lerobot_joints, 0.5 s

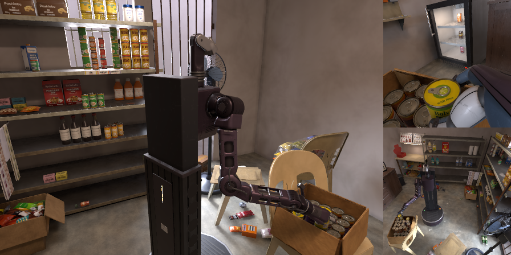R joints -13 6 48 86 27 -24 47, 326 -504 680, 76 3 -65, 4 -100 0, 48, tips 13 12 105, 19 75 108, 6 70 106, -9 34 53, -18 33 48. Torso joints 642. Base. Camera -660 -687 1348, 67 68 -30, 71 -70 -1
{"j1.pos": -13.2, "j2.pos": 5.9, "j3.pos": 48.2, "j4.pos": 86.4, "j5.pos": 27.2, "j6.pos": -24.1, "j7.pos": 46.9, "grip.pos": 60, "thumb_x.pos": 13.4, "thumb_y.pos": 11.9, "thumb_z.pos": 104.7, "index_x.pos": 19.2, "index_y.pos": 75.2, "index_z.pos": 107.9, "middle_x.pos": 5.6, "middle_y.pos": 70.3, "middle_z.pos": 105.7, "ring_x.pos": -8.6, "ring_y.pos": 33.5, "ring_z.pos": 52.8, "little_x.pos": -17.8, "little_y.pos": 32.9, "little_z.pos": 47.7, "t1.pos": 641.7, "forward.pos": 0.0, "left.pos": 0.0, "turn_left.pos": 0.0}

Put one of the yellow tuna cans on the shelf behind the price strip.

{"j1.pos": -15.6, "j2.pos": 8.2, "j3.pos": 47.6, "j4.pos": 106.8, "j5.pos": 27.1, "j6.pos": -43.6, "j7.pos": 51.2, "grip.pos": 39, "thumb_x.pos": 14.4, "thumb_y.pos": 38.7, "thumb_z.pos": 97.7, "index_x.pos": 19.0, "index_y.pos": 69.6, "index_z.pos": 107.8, "middle_x.pos": 4.6, "middle_y.pos": 48.3, "middle_z.pos": 99.7, "ring_x.pos": -8.5, "ring_y.pos": 33.5, "ring_z.pos": 49.6, "little_x.pos": -17.5, "little_y.pos": 32.9, "little_z.pos": 45.1, "t1.pos": 641.5, "forward.pos": 0.0, "left.pos": -0.1, "turn_left.pos": 0.0}
